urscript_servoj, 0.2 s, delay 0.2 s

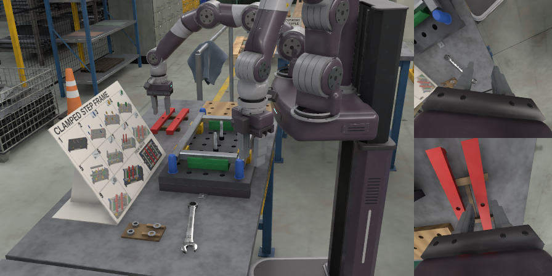R joints 17 57 18 58 -1 47 84, 554 -344 36, -1 -1 -100, 98 -19 -1, 41. L joints 42 -5 30 127 2 29 -2, 243 349 168, 0 -2 -100, -66 75 -1, 41. Torso joints 724. Base. Camera 316 1304 643, 3 -91 -40, -100 -2 -3
servoj([0.3006, 0.9968, 0.3099, 1.0123, -0.0138, 0.8264, 1.4696]) # right
rq_move(145) # right
servoj([0.7349, -0.0885, 0.5234, 2.2084, 0.0273, 0.5075, -0.0364]) # left
rq_move(143) # left
set_torso([0.724])
set_base([0.000, 0.000, 0.0000])

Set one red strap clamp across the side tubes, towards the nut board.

servoj([0.3022, 1.0025, 0.3124, 1.0105, -0.0107, 0.8143, 1.4704]) # right
servoj([0.8370, -0.0682, 0.5065, 2.1731, 0.0070, 0.5386, -0.0049]) # left
set_base([0.000, 0.000, -0.0001])
